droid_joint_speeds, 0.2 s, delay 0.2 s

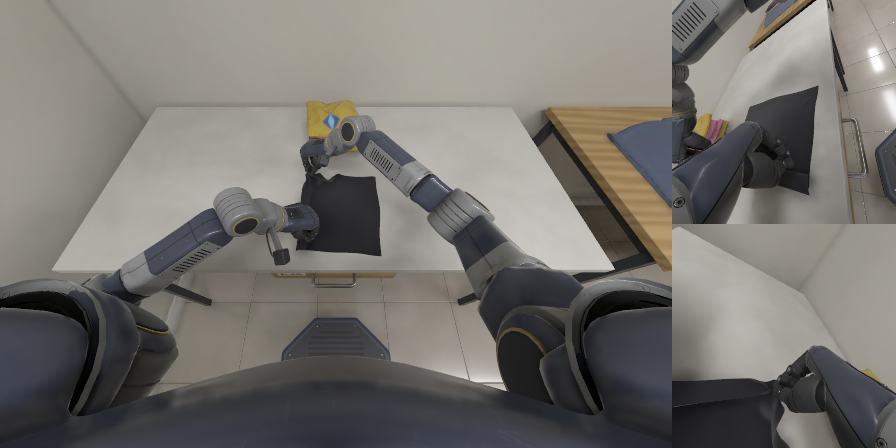R joints 5 60 -58 53 68 -54 -24, 609 78 868, 0 13 -99, 53 84 11, 0, tips 19 45 124, 23 52 126, 7 45 124, -13 47 122, -28 49 109. L joints 63 49 -99 121 48 -68 -1, 371 81 868, 2 5 -100, -55 84 3, 0, tips 15 -59 116, 22 -49 123, 4 -51 123, -13 -50 122, -28 -52 109. Torso joints 571. Base. Head 0 60. Camera 101 1 1415, 50 0 -87, 0 -100 0

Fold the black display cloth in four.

[0.22, -0.05, -0.05, 0.12, 0.22, 0.03, -0.15, 1.00, 0.000, 0.000, 0.000, 0.000, 0.000, 0.000, 0.000, 0.000, 0.000, 0.000, 0.000, 0.000, 0.000, 0.000, 0.000, -0.40, 0.04, 0.18, -0.08, -0.07, -0.21, 0.26, 1.00, 0.000, 0.000, 0.000, 0.000, 0.000, 0.000, 0.000, 0.000, 0.000, 0.000, 0.000, 0.000, 0.000, 0.000, 0.000, 0.004, 0.000, 0.000, 0.00, 0.00, 0.00]
